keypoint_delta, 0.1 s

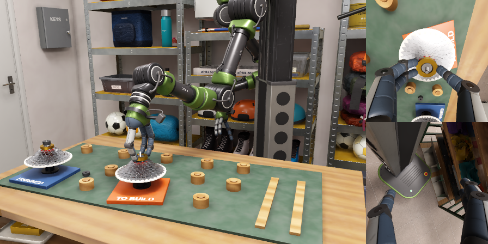R 219 508 1703, 8 82 -56, -58 -42 -70, 126, tips 0 -75 146, 12 74 147, -12 74 147. L -135 328 923, 1 100 0, -43 0 -90, 36, tips 0 28 145, 12 -26 146, -12 -25 146. Base. Camera 1352, 0 24 97, 100 2 0

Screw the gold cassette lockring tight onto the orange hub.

R500500500i500500500m500500500 L500500500527500490473500510t500503500i500497500m500497500 B500500500
